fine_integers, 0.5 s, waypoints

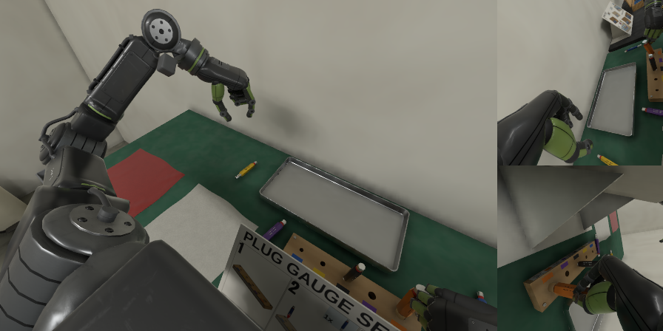R 340 -184 111, 49 8 -87, -35 93 -11, 0, tips 13 43 124, 17 50 125, 7 43 72, -10 40 64, -21 39 57. L 422 331 303, 11 -13 -98, -63 75 -17, 22, tips 15 -21 124, 15 -73 125, 6 -44 74, -10 -40 66, -22 -39 60. Base. Camera 86 48 582, 55 41 -73, 60 -80 0
33995,-18383,11055,-5034,25737,-281,0,1341,4250,12408,1722,5040,12461,662,4343,7174,-986,4019,6353,-2085,3927,5738,42223,33141,30298,-10502,28847,-2536,2223,1472,-2089,12443,1525,-7267,12518,630,-4357,7419,-993,-4044,6603,-2166,-3894,5955,0,0,0

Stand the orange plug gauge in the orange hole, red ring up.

33555,-18462,11055,-5032,25793,-233,3245,1442,1427,12449,1518,8036,12615,662,4343,7328,-987,4019,6504,-2087,3927,5889,42208,33147,30305,-10503,28849,-2537,2228,1437,-2059,12423,1543,-7273,12538,642,-4326,7501,-1001,-4074,6611,-2131,-3894,5938,-14,-5,-2
